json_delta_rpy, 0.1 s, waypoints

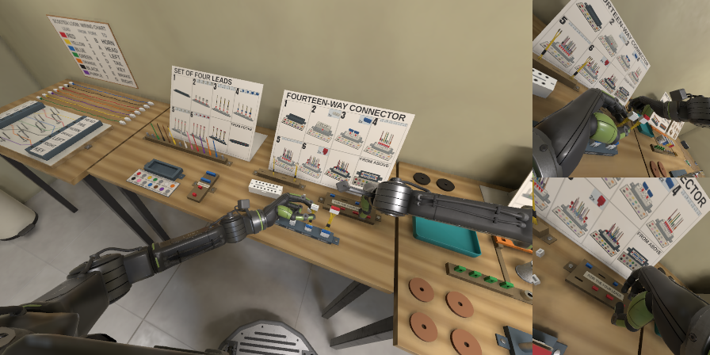R 493 -251 861, -1 -1 -100, 96 -29 0, 9, tips 17 30 106, 18 65 108, 6 44 74, -10 40 66, -22 39 59. L 436 -86 907, -17 -98 -4, -98 17 2, 12, tips 15 -34 125, 24 -60 126, 7 -60 125, -10 -40 66, -21 -39 59. Base. Head 6 49. Camera 101 7 1426, 65 7 -75, 10 -99 0

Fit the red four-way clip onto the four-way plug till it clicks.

{"right": {"position": {"x": 15.0, "y": -1.8, "z": -29.6}, "rotation": {"roll": 0.1, "pitch": -0.5, "yaw": 0.4}, "grip": 0.08, "thumb": {"thumb_x": -0.1, "thumb_y": -0.6, "thumb_z": -0.5}, "index": {"index_x": 0.5, "index_y": -4.2, "index_z": -1.5}, "middle": {"middle_x": 0.0, "middle_y": 0.1, "middle_z": -1.0}, "ring": {"ring_x": -0.1, "ring_y": -0.2, "ring_z": -0.2}, "little": {"little_x": 0.2, "little_y": -0.8, "little_z": -0.4}}, "left": {"position": {"x": -0.6, "y": 1.0, "z": -0.3}, "rotation": {"roll": -0.1, "pitch": -0.5, "yaw": 0.0}, "thumb": {"thumb_x": -0.1, "thumb_y": -0.1, "thumb_z": 0.0}, "index": {"index_x": 0.0, "index_y": 0.2, "index_z": -0.1}, "middle": {"middle_x": 0.2, "middle_y": 0.1, "middle_z": 0.0}, "ring": {"ring_x": 0.0, "ring_y": 0.0, "ring_z": -0.4}, "little": {"little_x": 0.7, "little_y": 0.1, "little_z": -0.4}}, "base": {"forward": 0.0, "left": -0.1, "turn_left": 0.0}}
